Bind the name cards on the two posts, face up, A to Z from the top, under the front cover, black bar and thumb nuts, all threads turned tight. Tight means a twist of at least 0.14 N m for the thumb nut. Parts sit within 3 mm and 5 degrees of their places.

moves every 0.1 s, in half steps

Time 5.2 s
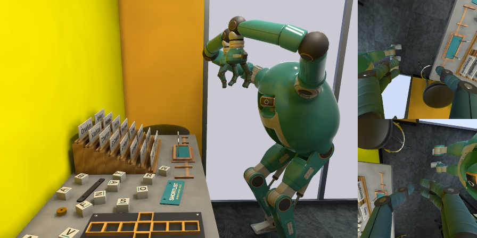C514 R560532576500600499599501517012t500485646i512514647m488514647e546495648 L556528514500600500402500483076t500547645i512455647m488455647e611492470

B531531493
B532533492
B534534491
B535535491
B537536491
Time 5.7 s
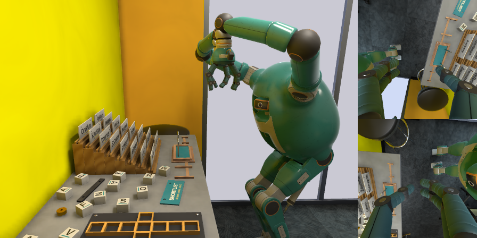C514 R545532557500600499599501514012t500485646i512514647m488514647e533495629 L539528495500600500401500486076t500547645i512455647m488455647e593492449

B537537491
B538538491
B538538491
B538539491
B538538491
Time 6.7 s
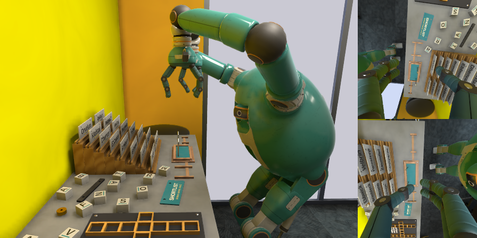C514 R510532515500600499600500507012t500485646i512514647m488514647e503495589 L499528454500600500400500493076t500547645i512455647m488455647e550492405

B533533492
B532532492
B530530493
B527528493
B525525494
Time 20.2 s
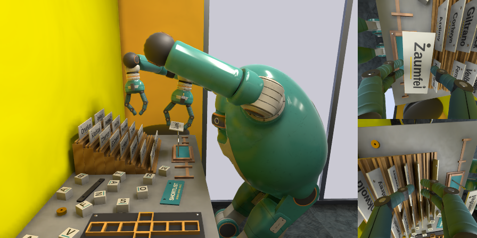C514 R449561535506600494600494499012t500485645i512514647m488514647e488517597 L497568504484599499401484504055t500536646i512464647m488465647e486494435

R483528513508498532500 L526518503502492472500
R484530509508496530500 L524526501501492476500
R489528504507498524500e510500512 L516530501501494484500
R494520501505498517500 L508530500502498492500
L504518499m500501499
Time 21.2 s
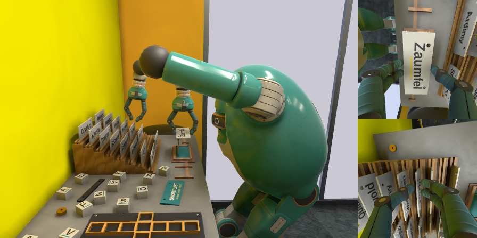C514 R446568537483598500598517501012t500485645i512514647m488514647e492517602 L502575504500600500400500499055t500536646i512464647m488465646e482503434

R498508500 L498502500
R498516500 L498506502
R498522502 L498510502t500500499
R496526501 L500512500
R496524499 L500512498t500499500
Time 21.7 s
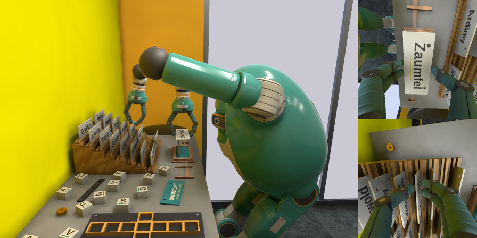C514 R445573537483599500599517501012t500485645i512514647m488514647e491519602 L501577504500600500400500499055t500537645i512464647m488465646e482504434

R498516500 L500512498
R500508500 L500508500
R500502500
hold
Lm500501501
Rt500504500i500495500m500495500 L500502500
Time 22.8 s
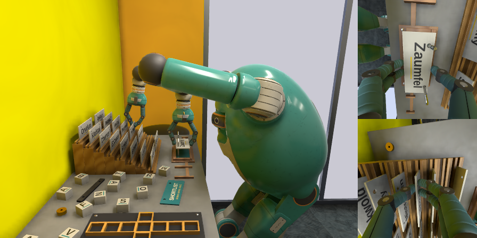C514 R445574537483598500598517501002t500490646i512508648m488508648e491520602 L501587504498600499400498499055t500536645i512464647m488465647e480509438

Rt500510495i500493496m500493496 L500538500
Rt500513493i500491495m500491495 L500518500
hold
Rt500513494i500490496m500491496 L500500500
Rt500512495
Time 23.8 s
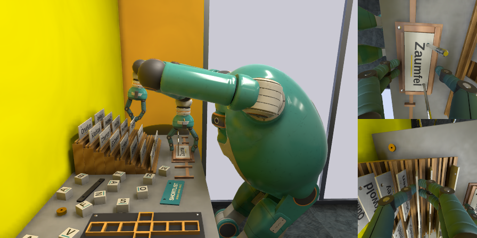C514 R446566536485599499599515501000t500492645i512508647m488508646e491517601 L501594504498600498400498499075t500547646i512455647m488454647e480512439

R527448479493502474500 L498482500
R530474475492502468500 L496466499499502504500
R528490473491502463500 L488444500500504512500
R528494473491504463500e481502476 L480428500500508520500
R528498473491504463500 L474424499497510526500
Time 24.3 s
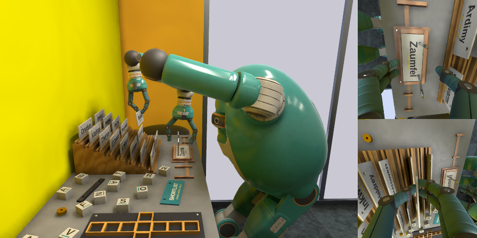C514 R455558530515598491599485498000t500492645i512508647m488508646e487516595 L498582504488599498401488503076t500547645i512454647m488454647e482503438

R528498473491502465500 L472426498496510530500
R530500473491502463500 L470428498497510532500
R528498473491504463500 L469428500497512532500e529440498
R528498473491504465500 L470430498498512530500e531444496
R530498475491504465500 L470432498498510530500
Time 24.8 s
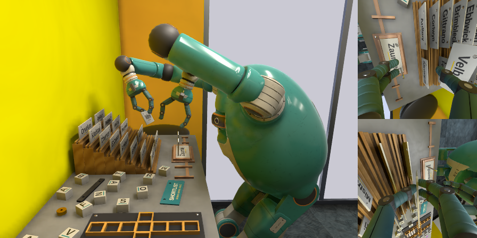C514 R463557523544588483589455498000t500492645i512508647m488508646e482520589 L490563504462593498408463512076t500547645i512454647m488454647e490487438

R528498473491504465500 L467440499497510532500
R526498475491502465500e489518483 L464458499497512532500
R522500480493502472500 L460492498498512530500
R517500485496502481500 L456518497498510528500
L464528499498508522500
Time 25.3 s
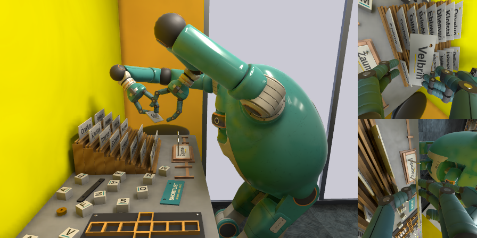C514 R471556516568569475571430500000t500492645i512508647m488508646e480525586 L478554503435576502426436523076t500547645i512454647m488454647e493482438

R500500498498500498500 L475524501499506514500
R500500500 L490516500
L496506499500500502500
hold
hold
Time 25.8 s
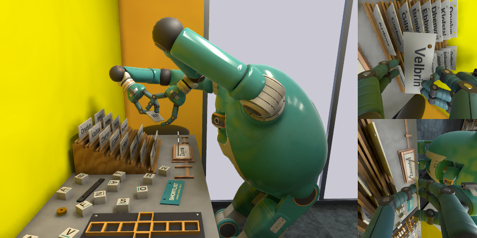C514 R471556515569568475571429501000t500492645i512508647m488508646e479526586 L475557503430571503431432525076t500547645i512454647m488454647e492484439

hold
L500500500499500504500t500491500i500508500m500508500
L500500502499500506500t500498500i500501500m500501500
Lt500494500i500505500m500505500
Lt500495500i500505500m500505500
Ri500489495 Li500505500
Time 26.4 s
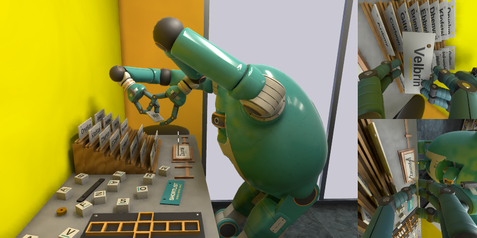C514 R471556515569568475571429501000t500492645i512508647m488508646e479526586 L475557504428570503433430525064t500540645i512460647m488460647e492484440

Lt500496500i500505500m500505500
Lt500496500
Lt500491499i500507499m500507499
Lt500498500i500502500m500502500
Lt500501500i500501500
hold
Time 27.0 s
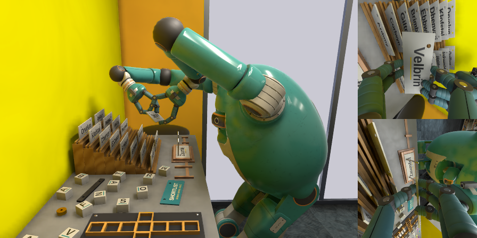C514 R471556515569568475571429501000t500492645i512508647m488508646e479526586 L475557503428570503433430525055t500536645i512464647m488464647e492484440

Lt500501500
Rt500509496i500492496m500493497
Rt500503499i500497499m500498499
Rt500499500i500501500m500501500
Rt500498500i500502500m500502500 Lt500499500
Rt500497500i500503500m500503500
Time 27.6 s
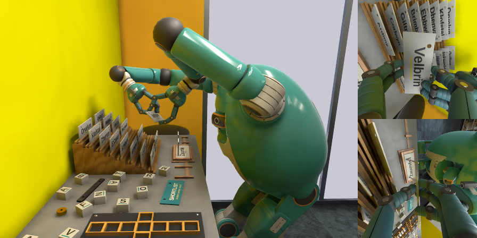C514 R471556515569568475571429501002t500490645i512509647m488509647e479526586 L475557503428570503433430525055t500537645i512464647m488465647e492484440

Rt500496500i500504500m500504500
Rt500496500i500504500m500504500
hold
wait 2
R500498502 L502502498
R490490508502500502500 L511510496t500499500
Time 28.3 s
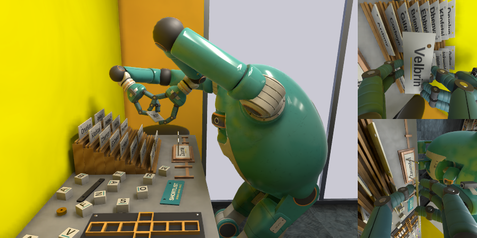C514 R471556516569568475571429501012t500485645i512514647m488514647e479526586 L475557503428570503433430525055t500537645i512464647m488465647e492484440

R484484517503500507500 L522518494501498496500
R494490529505498517500 L529520496501496486500
R506502540507498528500 L533518499503492476500e497504495
R515510544508498532500 L533514501504490472500
R519514545508496532500 L528510502502490472500t500498500
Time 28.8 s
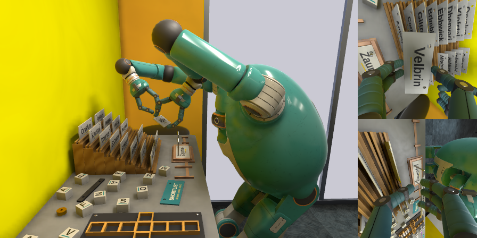C514 R471555524555581479583444499012t500485645i512514647m488514647e484521593 L483562503440580501422441520055t500537645i512465647m488465647e491485440

R519516545508496532500 L526510503502490470500
R518516542508498532500e543476548 L526512503504490470500
R515518536510498533500 L526510503504490470500
R512524529510496533500 L526510501502492470500
R508534522510496533500 L524510503502492470500t500499500
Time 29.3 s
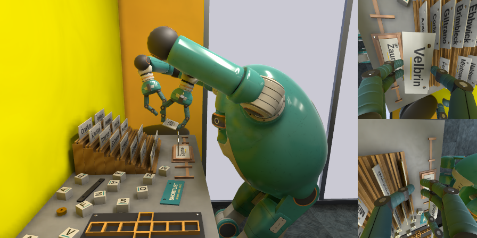C514 R475561535527596488596473498012t500485645i512514647m488514647e496517606 L491566503465594499407465511055t500536646i512464647m488465647e487491437

R503540515508498532500 L526512503502490470500i500501499
R501544506508498532500 L526512503504490470500
R498548502510498533500 L526512501504490470500
R496550499510496533500 L526520501502490472500
R496546499508496530500 L524528501501492476500
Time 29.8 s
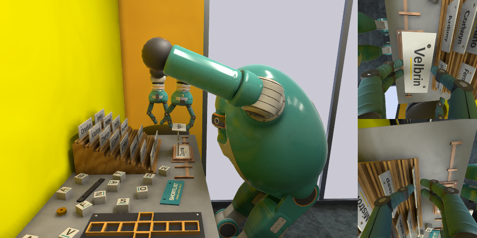C514 R474574537496600497600504500012t500485645i512514647m488514647e499518610 L499570504492600499400492502055t500536646i512465646m488465647e484499434

R498538500505498524500 L516530501501496484500
R498526498503498517500 L510528500501498494500
L504518499i500502501
R500504500 L502506500500500500500
Lm500502500
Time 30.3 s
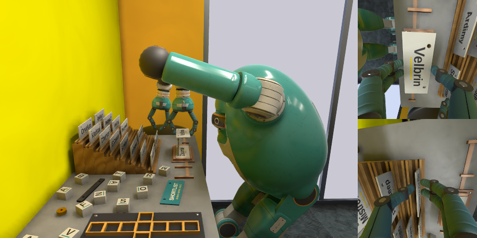C514 R473580537483599500598517502012t500485645i512514647m488514647e499520610 L501575504500600500400500500055t500536646i512465647m488465647e482503434

Lm500502499
hold
hold
hold
R498506500 L498502500i500501499m500501500
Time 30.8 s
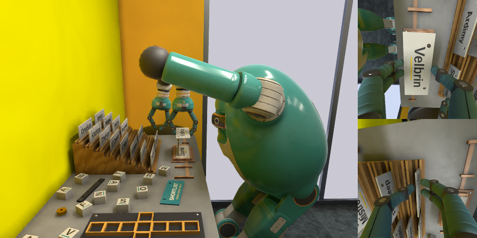C514 R473580537483599500599517501012t500485645i512514647m488514647e499520610 L501575504500600500400500500054t500536646i512465647m488465646e482503434

R498514500 L498506500
R496522499 L498510500
R496526499 L500512500
R496524499e496506497 L502512500t500498499
R498516500 L500512500
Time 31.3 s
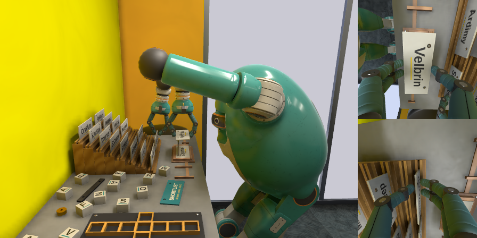C514 R472586537483599500599517501012t500485645i512514647m488514647e498523609 L501578504500600500400500500054t500536646i512465646m488465646e482505434

R498508500
Li500501500m500501501
hold
hold
Lt500498500m500501500
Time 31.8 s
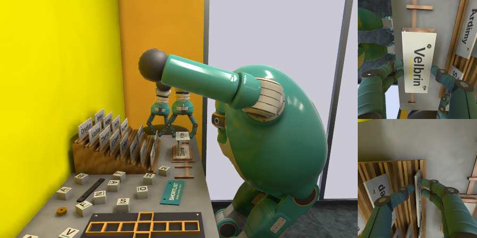C514 R471587537483599500599517501012t500485645i512514647m488514647e498523609 L501579504500600500400500500054t500536645i512465646m488465647e481505434

Rt500501500i500497500m500498500
Rt500505500i500494500m500495500 L500512500
Rm500495500 L500528500e498508508
Rt500505500i500494499m500495500 L502546500502500500500
Rt500505500i500494499m500494500 L500556500502500502500t500499500
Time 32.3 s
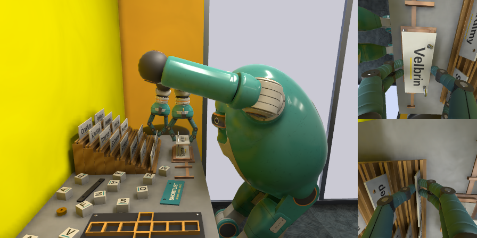C514 R471587537483599500599517501003t500489645i512509647m488510647e498523609 L501583504499600500400499500054t500536645i512465646m488465647e481507435

Rt500501499i500498499m500499499 L500552498m500501499
Rt500505497i500495498m500496498 L500540500t500499501i500502501
Rt500510495i500492496m500493496 L500524500
Rt500513494i500490496m500491496 L500508500
Lt500498500
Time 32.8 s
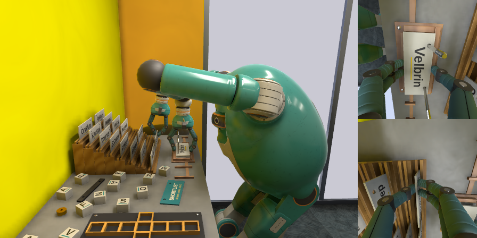C514 R471587537483599500599517501000t500491645i512507647m488508646e498523609 L501594504499600501400499500055t500537646i512465647m488465646e480513437

hold
Ri500490495 Lt500499499i500500499m500499500
R502486500 Lt500509499i500491499m500490500
R504464501 Lt500512499i500487499m500487500
R505440495499502496500 Lm500490500
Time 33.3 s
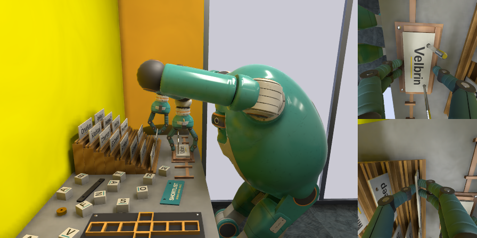C514 R472583537483599500599517501000t500492645i512507646m488508646e499521610 L501594504499600501400499500068t500543645i512458647m488458646e480513437

R506422489497502487500 Lt500504500i500495500m500496500
R502432482495502476500 L500488500i500499500
R497452475492502468500 L498472500502500502500
R495468473491502463500 L490450500500502510500i500501500
R493478474491502465500 L482430500498506520500
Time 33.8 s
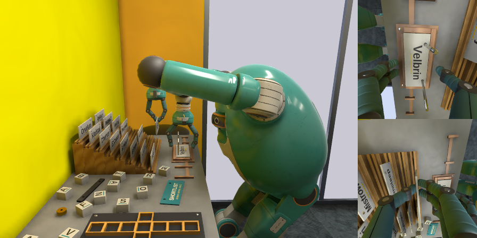C514 R473567531507600494600493499000t500492645i512507646m488508646e494517605 L500587504495600501400495500077t500547645i512453647m488454646e480509436

R493480474491504465500 L476422499497510526500
R495482474491504463500e472508470 L472426498496510530500
R493484472491504465500e473508470 L469430500496510532500
R493484472491504465500e473514470 L469430500496510532500
R495484474491502463500e474516468 L469428500496512532500e531440500
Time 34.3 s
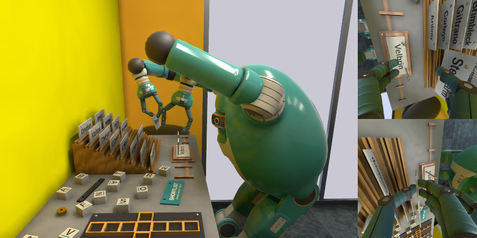C514 R472562524539591484592460498000t500492645i512507646m488508646e487520596 L492567504468595499406468510077t500547645i512454647m488454646e487492437

R495484474491502465500 L469428500497512532500e531442496
R493482472490504467500 L467436499497510532500
R495486473491504465500 L466454497496510532500
R496488479494502470500 L460482498496510530500
R497490485494502478500 L457512499496510528500
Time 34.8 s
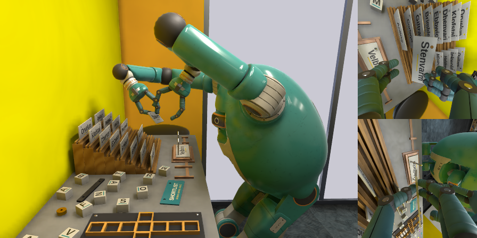C514 R471557517565572476574433500000t500492645i512507646m488508646e480525587 L482552503441581501421442520077t500547645i512454647m488454646e493481437

R498496491496502489500 L462528498497508524500
L472528498498506518500
R500500500 L484518499500504512500
hold
L500500500500500500500
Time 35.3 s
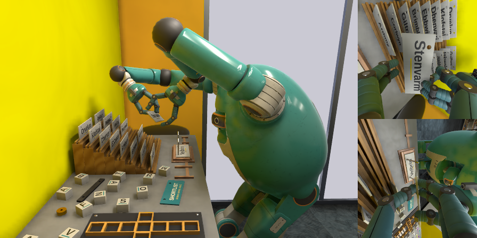C514 R471556515568568475571429501000t500492645i512507646m488508646e480527586 L475557503430571503432431525077t500547645i512454647m488454646e491484439

hold
hold
L502500502499496504500t500499500i500502500m500502500
L503500505497494505500t500490500i500510500m500510500
Lt500498500i500502500m500502500
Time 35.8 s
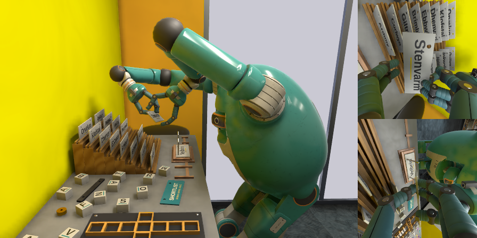C514 R471556515568568475571430501000t500492645i512507646m488508646e480526586 L475557503429570501432431524075t500547645i512455647m488455646e492484442

L500500502500500502500t500493500i500505500m500505500
Li500505500m500505500
Li500505500m500505500
Lt500499500i500501500m500501500
Lt500494499i500504499m500504499
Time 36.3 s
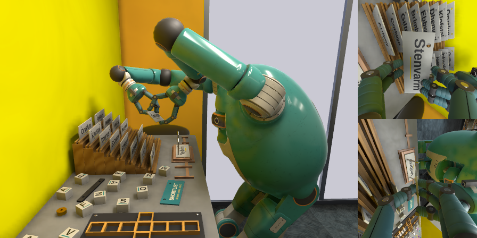C514 R471556516568569475571430501000t500492645i512507646m488508646e480526586 L475557504428569500433430524059t500538645i512463647m488463647e492484442

Lt500498500i500502500m500502500
Lt500495500i500504500m500504500
Lt500492499i500507500m500506500
hold
Rt500508496i500493497m500493497 Lt500495499i500505499
Rt500503499i500497499m500498499 Lt500497500i500504500m500503500
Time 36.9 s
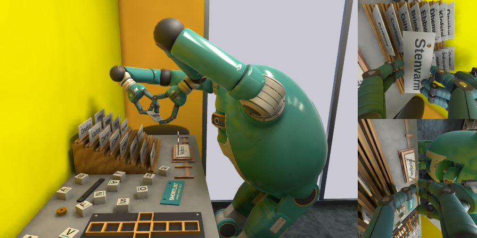C514 R471556515568569475571430501000t500492645i512507646m488508646e480526586 L475557504428569500433430524053t500535645i512465647m488465647e492484442

Rt500499500i500501500m500501500 Lt500498500i500503500m500502500
Rt500498500i500502500m500502500 Lt500498500i500502500
Rt500497500i500503500m500503500 Lt500498500m500502500
Rt500496500i500503500m500504500 Lt500499500m500501500
Rt500497500m500503500 Li500501500
Ri500503500m500502500
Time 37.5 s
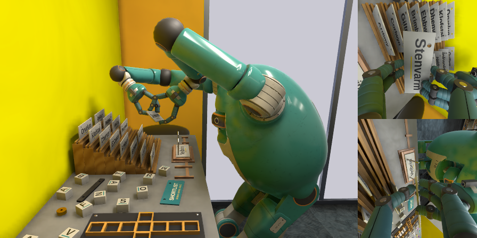C514 R471556515568569475571430501009t500486645i512512647m488513646e480526586 L475557504428569500433430524054t500536646i512465647m488465647e492484442

R498498500t500499500 L502502498
R485488505m500501500 L509510496
R469478512501498504500t500499501i500501500 L518516493501498496500
R454478517505498517500 L526518495500496488500t500499500e499502504
R441482520508498530500t500499500 L531518498502494480500
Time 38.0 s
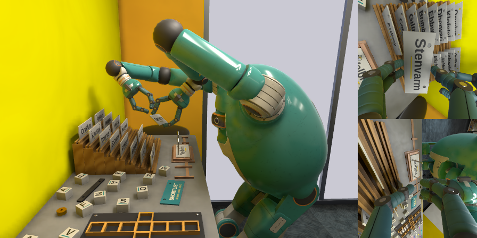C514 R463553519562575477577436500012t500485646i512514647m488514646e479524584 L480561503432573499428434523054t500536646i512465647m488465647e492484443

R436488524509498537500e498464489 L531514500503492476500
R438490522507498536500e505458497 L526512501503490474500
R440490522507500536500e506456499 L524510503504492472500
R438490522509498537500e508464500 L524508503504492472500
R440494522509498535500e506476499 L522508502503492474500
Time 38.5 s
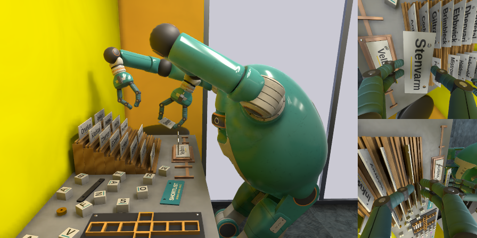C514 R445550525534593484594465498012t500485645i512514647m488514646e480514582 L488564503453588497413454514054t500536646i512465647m488465647e489488440

R440492522509498537500 L522510502503492474500
R442490523507498536500 L522508502503492474500
R442494523507498536500 L524510501504492472500
R443492521509498537500 L522510502504492472500
R441492520509498537500 L522512502504490472500
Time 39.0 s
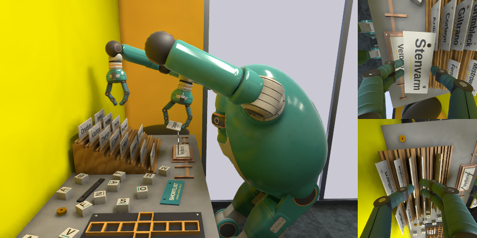C514 R430548531504600491600496498012t500485645i512514647m488514646e481510584 L494567504475597498403475507054t500536646i512465647m488465647e486493437

R440494522507500536500 L522510502503490474500
R440498522507500536500 L524512503503492474500
R447510518509498535500 L522520501503494476500
R457522512507498534500 L520528500502494480500
R470526506505498527500 L514528501502496488500
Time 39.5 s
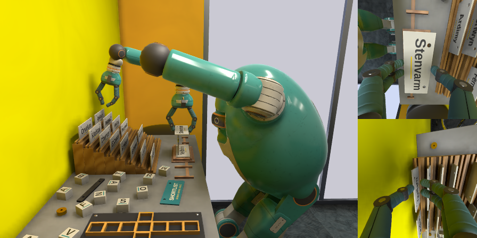C514 R414549536471596498596529500012t500485645i512514647m488514646e483511587 L500572504498600499400498499054t500536646i512465647m488465647e483501434

R483524503504498519500 L508526502501498494500
R494516501 L504516499
R498504500
hold
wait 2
R498506502 L498502502
